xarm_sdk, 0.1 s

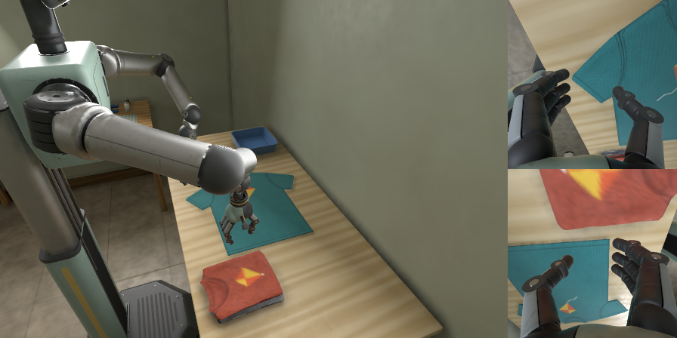R 464 -202 121, 0 0 -100, -100 1 0, 60, tips 0 -39 145, 23 38 147, 0 38 147, -23 38 147. L 379 199 101, 1 0 -100, 95 -30 1, 66, tips 0 41 145, 23 -42 147, 0 -42 147, -23 -42 147. Base. Camera 258 -895 897, 29 77 -57, 94 -35 0
right.set_servo_cartesian([464.0, -202.0, 120.7, 180.0, 0.2, -90.3])
right.set_gripper_position(403)
right.move_thumb(0.0, -39.2, 145.0)
right.move_index(23.0, 38.3, 146.6)
right.move_middle(0.0, 38.3, 146.6)
right.move_ring(-23.0, 38.0, 146.6)
left.set_servo_cartesian([378.7, 199.4, 101.2, 179.6, -0.1, 72.5])
left.set_gripper_position(444)
left.move_thumb(0.0, 41.2, 145.1)
left.move_index(23.0, -42.5, 146.7)
left.move_middle(0.0, -42.4, 146.7)
left.move_ring(-23.0, -42.4, 146.7)
base.move(0.0, 0.0, 0.0)

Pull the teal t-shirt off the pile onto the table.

right.set_servo_cartesian([462.7, -186.3, 101.9, 180.1, 0.3, -90.2])
right.set_gripper_position(343)
right.move_thumb(0.0, -34.2, 145.0)
right.move_index(23.0, 33.3, 146.6)
right.move_middle(0.0, 33.3, 146.6)
right.move_ring(-23.0, 33.0, 146.6)
left.set_servo_cartesian([375.7, 194.0, 87.5, 179.6, -0.1, 79.5])
left.set_gripper_position(389)
left.move_thumb(0.0, 37.2, 145.1)
left.move_index(23.0, -38.1, 146.7)
left.move_middle(0.0, -38.1, 146.7)
left.move_ring(-23.0, -38.1, 146.7)
base.move(-0.1, -0.1, 0.0)
